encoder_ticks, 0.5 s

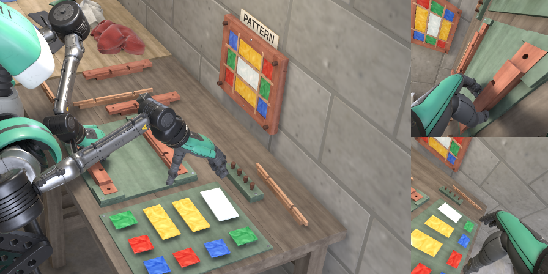R joints 60 121 -22 118 113 -65 15, 432 -411 231, 0 0 -100, 100 0 0, 96, tips 15 -12 123, 21 106 124, 4 106 125, -13 107 122, -28 104 102. L joints 132 1 -105 129 82 -102 115, 335 -5 24, 0 41 -91, -100 0 0, 34, tips 15 -20 125, 23 -69 125, 7 -70 126, -10 -43 56, -22 -42 51. Torso joints 129. Base. Camera -174 -1449 1159, 43 71 -57, 88 -48 7
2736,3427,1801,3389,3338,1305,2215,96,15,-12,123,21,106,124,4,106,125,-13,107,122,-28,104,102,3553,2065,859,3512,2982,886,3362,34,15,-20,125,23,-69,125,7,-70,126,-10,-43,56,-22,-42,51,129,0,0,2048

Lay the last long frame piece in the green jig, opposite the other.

2733,3426,1804,3389,3337,1304,2217,96,15,-12,123,21,106,124,4,106,125,-13,107,122,-28,104,102,3612,2160,879,3547,2978,932,3248,53,15,-11,125,23,-81,125,7,-81,126,-10,-42,60,-22,-41,54,129,0,0,2048
